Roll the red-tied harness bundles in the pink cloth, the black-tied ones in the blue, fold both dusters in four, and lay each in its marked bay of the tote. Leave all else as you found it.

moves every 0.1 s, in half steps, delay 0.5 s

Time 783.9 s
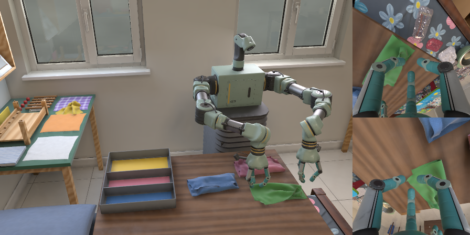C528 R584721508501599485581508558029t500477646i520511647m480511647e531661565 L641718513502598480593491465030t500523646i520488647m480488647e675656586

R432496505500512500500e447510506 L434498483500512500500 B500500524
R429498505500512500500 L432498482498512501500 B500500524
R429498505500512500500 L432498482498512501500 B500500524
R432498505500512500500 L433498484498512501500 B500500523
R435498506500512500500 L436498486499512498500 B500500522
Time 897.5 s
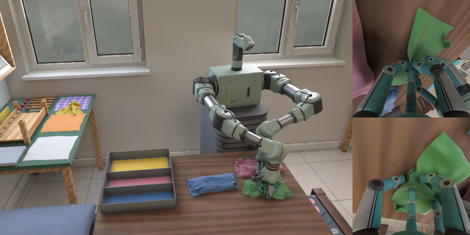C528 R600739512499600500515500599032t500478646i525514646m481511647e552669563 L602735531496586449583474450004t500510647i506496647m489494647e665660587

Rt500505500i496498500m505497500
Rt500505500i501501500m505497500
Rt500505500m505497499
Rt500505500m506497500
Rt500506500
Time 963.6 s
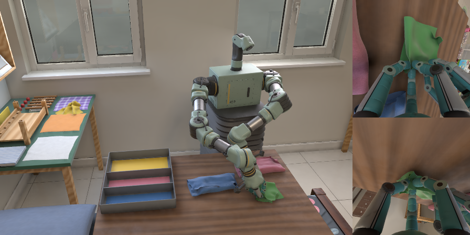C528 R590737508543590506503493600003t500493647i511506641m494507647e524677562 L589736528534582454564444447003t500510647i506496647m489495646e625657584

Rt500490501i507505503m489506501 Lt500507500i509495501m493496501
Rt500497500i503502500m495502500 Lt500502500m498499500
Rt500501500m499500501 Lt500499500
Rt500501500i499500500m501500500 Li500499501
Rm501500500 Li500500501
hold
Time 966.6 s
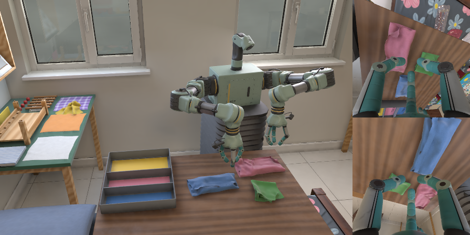C528 R555697523503600500505500600030t500477647i520512647m480512647e499642570 L619697561501599486580491441030t500523646i520489647m480489646e682630600

hold
R515494519t500493500i507503500m494503500 L506494501502502499500t500507500i506496500m493496500
R530490535 L512492500503504501500
R553484561t500494500 L521486499507506500500t500506500
R571480581e522500490 L529480498510506501500
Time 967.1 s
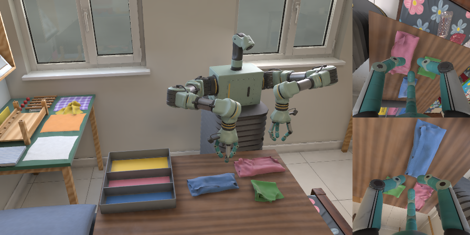C528 R551695525500600500505500600030t500477647i520512647m480512647e497640571 L622696564501600490580493441030t500523646i520489647m480489646e684630601

R584478594 L534478497511508502500
R587478599 L537476498511508502500
R577480586 L529480498510508501500
R561482570 L525482498507506500500
R538488545 L514488500504504500500
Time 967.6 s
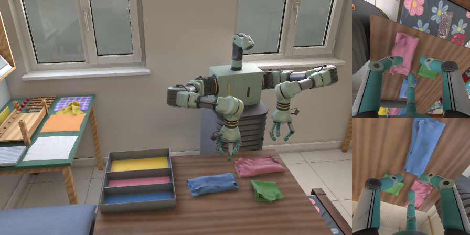C528 R559693534500600500505500600044t500470647i526515647m474515647e499640570 L625694563501600494578495438044t500530646i526485647m473485646e685629602

L507492500503502501500
hold
hold
L499498503
hold
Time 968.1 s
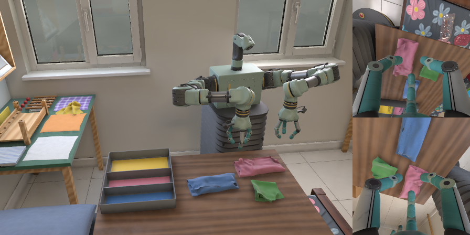C528 R571691547500600500505500600044t500470647i527515647m474515647e505639568 L630691563500600499576500435045t500530646i526485647m473485646e687627604

hold
B500500499
B499496492
B498489479
B496480464
B494472449
B491466437
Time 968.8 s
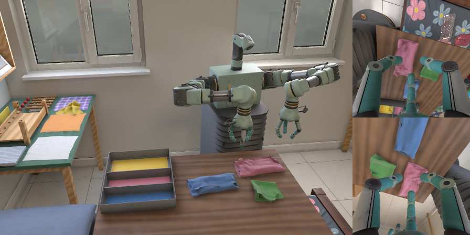C528 R572690548500600500505500600044t500470647i527515647m474515647e505639568 L630691563500600500575500434045t500530646i526485647m473485646e687627604

B490461427
B489458422
B489457420
B489458421
B490461425
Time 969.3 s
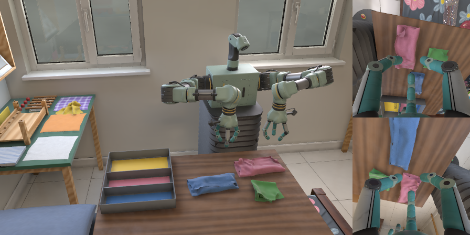C528 R540691552500600500520500598044t500470647i527515647m474515647e481639580 L600691557500600500564500423045t500530646i526485647m473485646e666627592

B491465433
B493471445
B495478459
B497486474
B499493488
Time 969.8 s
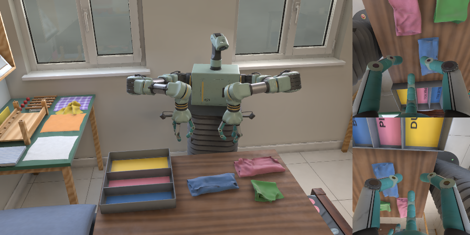C528 R493691568500600500543500590044t500470647i527515647m474515647e439639613 L552690559500600500544500410045t500530646i526485647m473485646e621627575

B502496491
B506493482
B509488468
B512482455
B515477445
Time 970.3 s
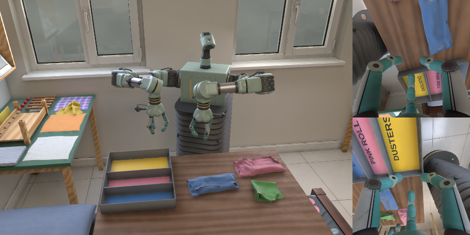C528 R470690581500600500555500584044t500470647i527515647m474515647e423639632 L528690565500600500532500405045t500530646i526485647m473485646e598627572

B518472435
B519470427
B520467420
B521466416
B522464414
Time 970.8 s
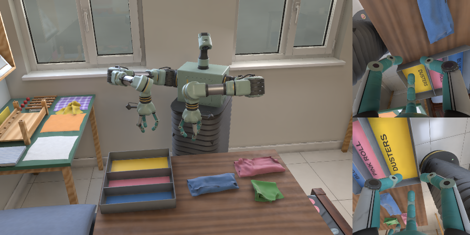C528 R448691590500600500566500575044t500470647i527515647m474515647e410639645 L502691565500600500518500402045t500530646i526485647m473485646e577628564

B522465415
B521465417
B520467421
B518470427
B517474436
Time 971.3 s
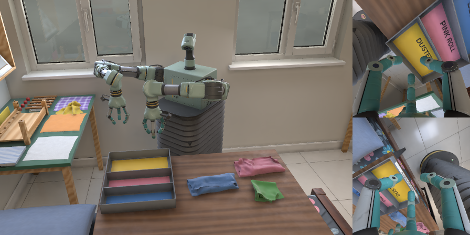C528 R411690613500600500582500557044t500470647i527515647m474515647e386639679 L458691576500600500494500400045t500530646i526485647m473485646e525627556

B514478446
B512482457
B508487469
B505493482
B503498491
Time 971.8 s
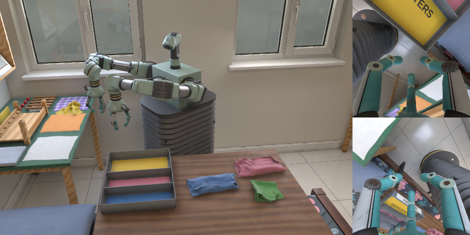C528 R379691648500600500594500533044t500470647i527515647m474515647e372639717 L414691599500600500468500405045t500530646i526485647m473485646e475627562

B505500489
B510499479
B516498465
B523497452
B528497441
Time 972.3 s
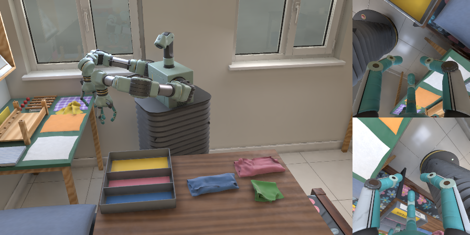C528 R370690662500600500597500524044t500470647i527515647m474515647e370639732 L400690611500600500459500409045t500530646i526485647m473485646e457627568

B532496432
B535495425
B537495419
B539494416
B539494415
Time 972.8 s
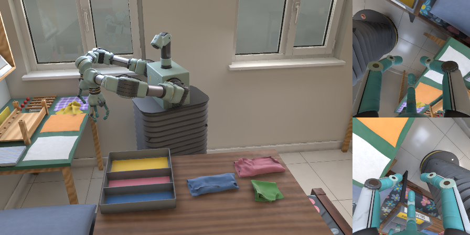C528 R360691675500600500599500511044t500470647i527515647m474515647e368639744 L384691620500600500447500415045t500530646i526485647m473485646e434628570

B539494417
B537495420
B535495426
B531496434
B526496443
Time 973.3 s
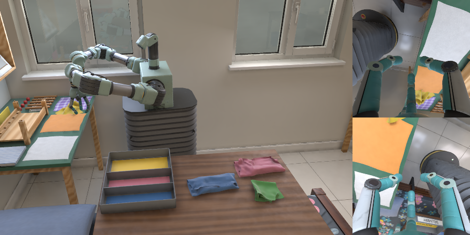C528 R343691709500600500598500481044t500470647i527515647m474515647e371639770 L349691650500600500424500435045t500530646i526485647m473485646e387627586

B521497454
B515498467
B509500481
hold
hold
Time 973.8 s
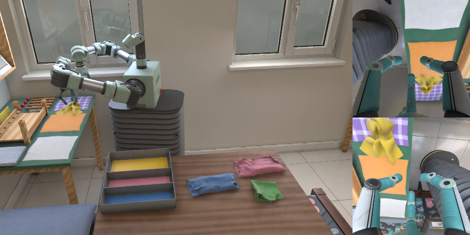C528 R337691739500600500591500459044t500470647i527515647m474515647e380639793 L330691679500600500411500454045t500530646i526485647m473485646e350627609

hold
hold
hold
hold
R502498496 L502498496 B500500499
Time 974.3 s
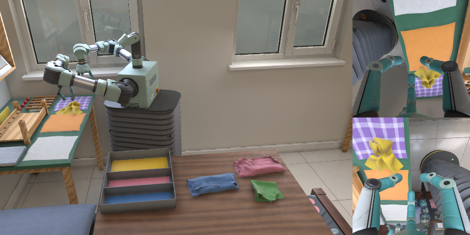C528 R337690745500600500589500455044t500470647i527515647m474515647e383639798 L327690686500600500409500458045t500530646i526485647m473485646e342627617

R503496493500498500500 L507496493500498500500 B501502496
R502496489500496500500 L510496486500496500500 B503503491
R500496486500494500500 L513496482500494500500 B504504487
R497498481500492500500 L514498477500492500500 B505505484
R499498479500490500500 L517498475500490500500 B506507482
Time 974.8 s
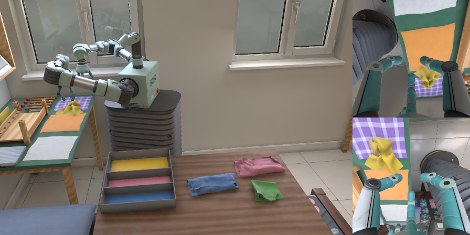C528 R337691745500600500589500455044t500470647i527515647m474515647e383639798 L327691686500600500409500458045t500530646i526485647m473485646e341627617

R500498474500490500500 L521498470500490500500 B507507479
R499498469500490500500 L522498467500490500500 B508508477
R499498469500488500500 L523498466500488500500 B508508476
R499498469500488500500 L524498468500488500500 B508508476
R499496469500488500500 L523498466500488500500 B507508477
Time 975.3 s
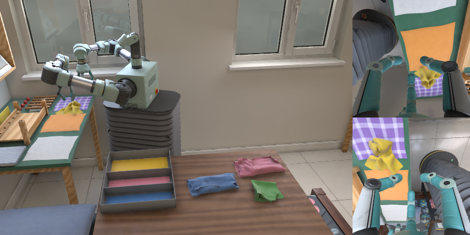C528 R337690746500600500589500454044t500470647i527515647m474515647e384638797 L326690686500600500409500459045t500530646i526485647m473485646e337627617

R501496471500488500500 L524498468500488500500 B507508478
R500496474501490502500 L523498469500490500500 B507507479
R499498477501490502500 L519498471500490500500 B506506482
R500498481 L518498479500492500500 B505505485
R500498486500494500500 L514496484 B503504489
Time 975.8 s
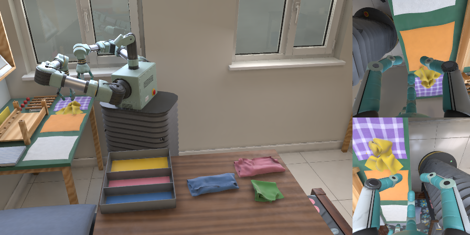C528 R337690746500600500589500454044t500470647i527515647m474515647e386638796 L326691687500600500409500459045t500530646i526485647m473485646e328628616

R502496489 L511496488500496500500 B502502492
R503498493500496500500
R503498493 L507496493500498500500 B501501497
R501498494498496501500 L507498493500498500500 B501502496
R499498491 L507498488500496500500 B502503492
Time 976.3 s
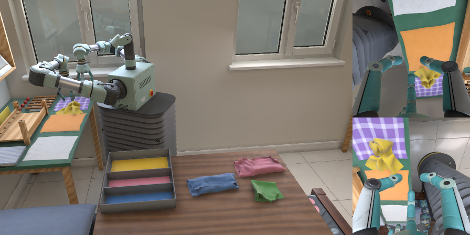C528 R337690745500600500589500454044t500470647i527515647m474515647e387637795 L326691686500600500409500459045t500530646i526485647m473485646e322628616

R497498488500494500500 L508498483500494500500 B503504488
R496498483500492500500 L511498481500492500500 B504506484
R497498481500490500500 L514498477500490500500 B504507482
R495498477500490500500 L517498475500490500500 B504508480
R495498474500490500500 L518498472500488500500 B505508478
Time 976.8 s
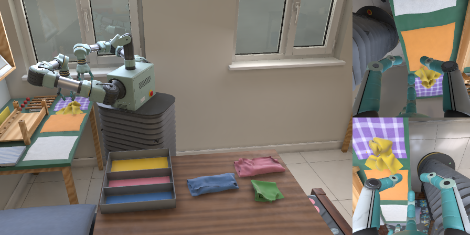C528 R337690745500600500589500455044t500470647i527515647m474515647e387638794 L327690686500600500409500459045t500530646i526485647m473485646e320628616

R495498474500490500500 L519496471500488500500 B505509476
R494498473500488500500 L518498469500488500500 B506509475
R495498474500488500500 L519498471500488500500 B505509476
R495496474500488500500 L518498469500488500500 B505508477
R495498477500488500500 L519498474500490500500 B505508478
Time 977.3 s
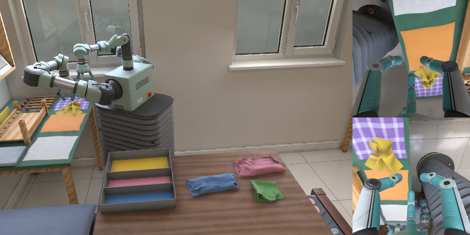C528 R337690745500600500589500454044t500470647i527515647m474515647e389637793 L327690686500600500409500459045t500530646i526485647m473485646e313629617

R498496478500490500500 L519496474500490500500 B505507480
R495498482500490500500 L515498479500492500500 B504506483
R496498483 L511498481499492498500 B503505487
R499498487498494501500 L512496485 B502504490
B501502493
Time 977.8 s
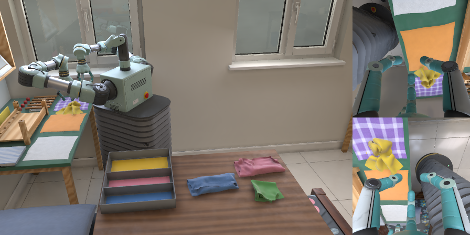C528 R338690745500600500589500454044t500470647i527515647m474515647e391637790 L326690686500600501409500459045t500530646i526485647m473485646e305629619

L506498494500498500500
hold
hold
L503498501
hold
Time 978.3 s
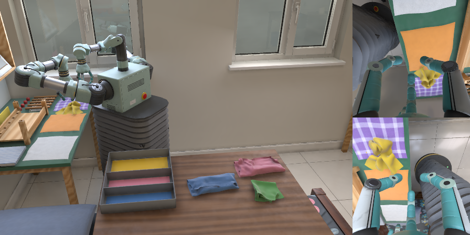C528 R337690745500600500589500454044t500470647i527515647m474515647e392636789 L327690686501600500409501459045t500530646i526485647m473485646e301630621

hold
R502500499t500501500i498499500m501500500
R498510497500508500500t500503499i496498499m503498499
R491522494500516500500t500509497i489494496m510494496
R484542489500528500500t500503499i496498499m503498499 L502498499
R476558485500538500500t500507498i491495497m509495497
R469570482500544500500t500497502i504502502m496502502
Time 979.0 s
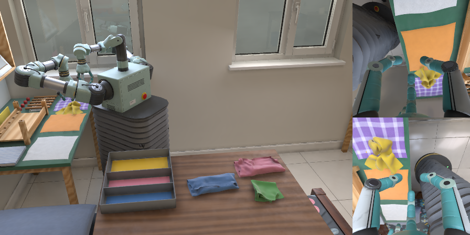C528 R337691745500600499589500454043t500470647i526515647m474515647e392637789 L327690686500600500409501458045t500530646i526485647m473485646e301630621

R468574480501548502500
R467576481501548502500
R468576480501550502500i503502501
R467576481500550500500
R469574482500548500500
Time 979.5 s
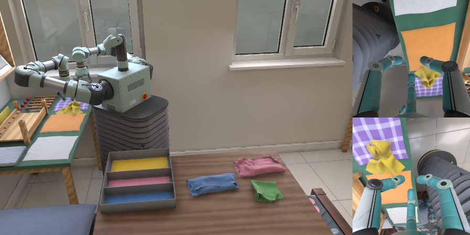C528 R334699743500600499580499439026t500477645i518510645m482510644e388643788 L327690686500600500409501458045t500530646i526485647m473485646e301630620

R473564484500542500500
R480550487501532502500
R487530491501520502500
hold
hold
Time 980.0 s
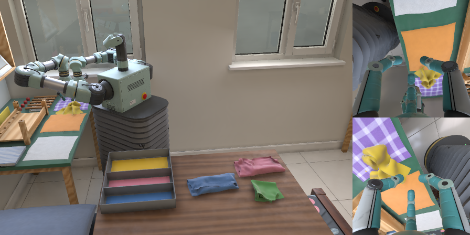C528 R327714739500600500556500417037t500473647i523513647m477513646e381654784 L327690686500600500409501458045t500530646i526485647m473485646e301630620

hold
hold
hold
hold
R505498504
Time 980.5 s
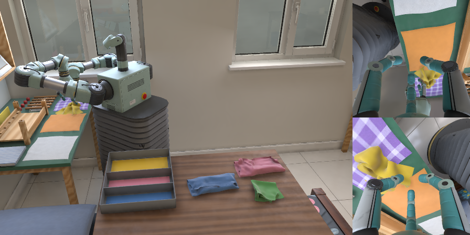C528 R324721737500600500543500410038t500473647i523513647m477513646e379660781 L327690686500600501409501458045t500530646i526485647m473485646e301630620

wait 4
R500514500
R497532499
R494556499
R493570500
R496572500
R498564501
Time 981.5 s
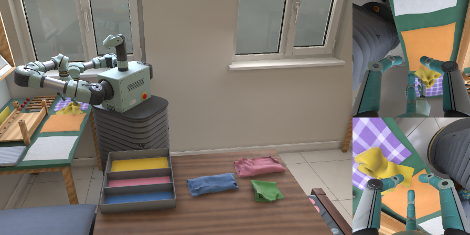C528 R324722738500600500543500410038t500473647i523513647m477513646e379660782 L327690686500600501409501458045t500530646i526485647m473485646e301630620

R500552500
R502542499
R500530500
R503518501
R503508501
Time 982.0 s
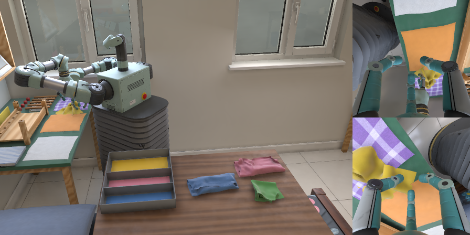C528 R322734738500600500543500410038t500473647i523513647m477513646e378668780 L327691686501600500409501458045t500530646i526485647m473485646e301630620

hold
hold
Rt500505500i495497500m504498500
hold
Rt500505500
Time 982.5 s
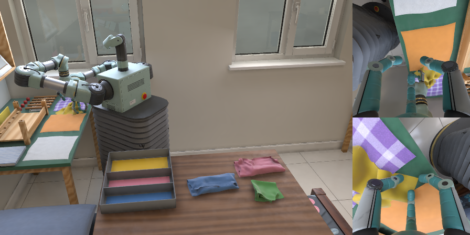C528 R322739738500600500543500410037t500473647i523513647m477513646e378672780 L327690686500600501409501458045t500530646i526485647m473485646e301630620

Rt500501500i495497500m504497500
Ri495497500m504497500
Ri495497500
Ri495497500m505497500
Ri495497500
Ri495497500m503499500
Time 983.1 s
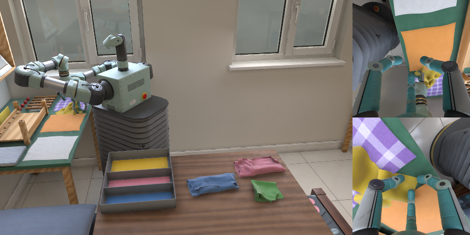C528 R322739738499600501543501410030t500475647i519511647m479512646e378672780 L327690686500600500409501458045t500530646i526485647m473485646e301630620

Ri495497499m501500499
Ri495497499
Ri495497500
Ri496498500
Ri496498500
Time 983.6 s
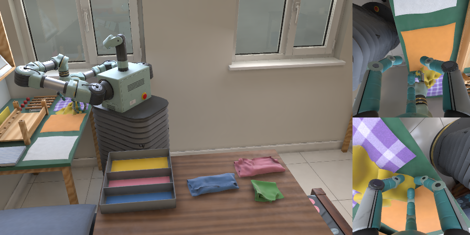C528 R322739738499600500543500410023t500475647i511506647m482510647e378672780 L327690686500600501409501458045t500530646i526485647m473485646e301630620

Ri495497499
Ri495497499
Rt500505498i494497496m505498498
Rt500515494i484491488m517491492
Rt500523489i477486479m526485483
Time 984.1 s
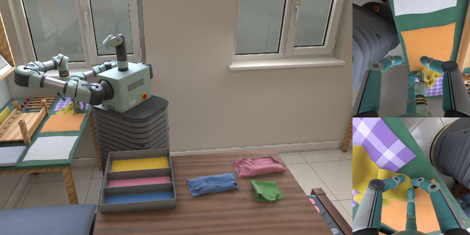C528 R322739738500600500543500410019t500476647i506503647m481510646e378672780 L327690686500600501409501458045t500530646i526485647m473485646e301630621

Rt500522489i476487478m526485482
Ri480490482
Rt500514493i490494492m514488489
Rt500489507i521512520m487503509
Rt500498502i514508515m496497504
Rt500511496i501501503m508490495
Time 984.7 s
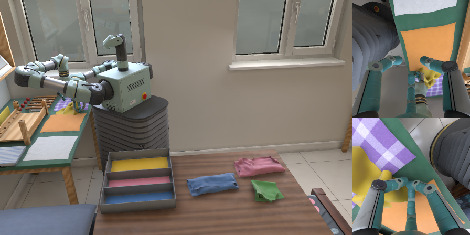C528 R322740738500600500543500410005t500489642i487493634m497505639e378672780 L327691686501600500409501458045t500530646i526485647m473485646e301630620

Rt500521489i487494488m522484482
Rt500520490i488494489m521484482
Rt500519490i494497494m519482484
Ri500500501m507487493
Rt500512492i503502504m503489496
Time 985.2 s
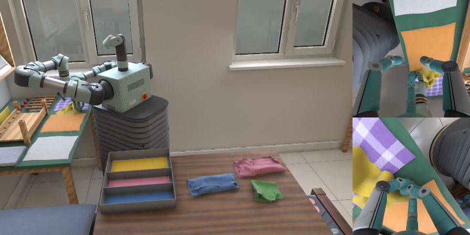C528 R322740738500600500543500410005t500489643i487491636m497505642e378672780 L327690686500600501409501458045t500530646i526485647m473485646e301630620

Rt500512492m505488495
hold
R504492500t500512493
R509486499t500512492i501504503m505488492
R514478500
